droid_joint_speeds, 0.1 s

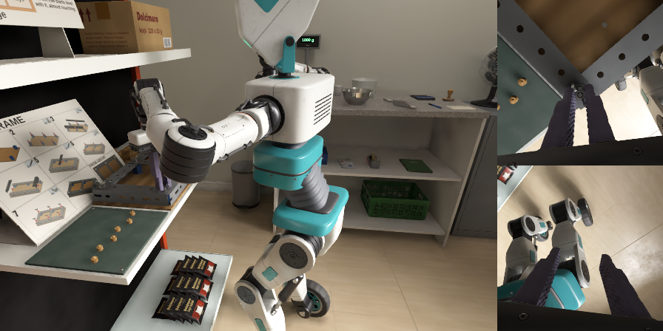R joints 101 81 -74 131 -52 110 -91, 231 -294 107, -26 14 -96, -49 -87 0, 56. L joints 78 102 -59 135 106 -101 24, 257 394 62, 0 -1 -100, -19 -98 1, 14. Torso joints 316. Base. Camera -322 892 435, 47 -79 -40, -86 -51 -1

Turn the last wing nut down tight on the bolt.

[-0.01, 0.00, -0.01, 0.01, -0.01, -0.01, -0.01, 0.56, 0.47, -0.04, -0.42, 0.03, -0.06, -0.09, -1.99, 1.00, 0.004, 0.000, 0.000, 0.00]
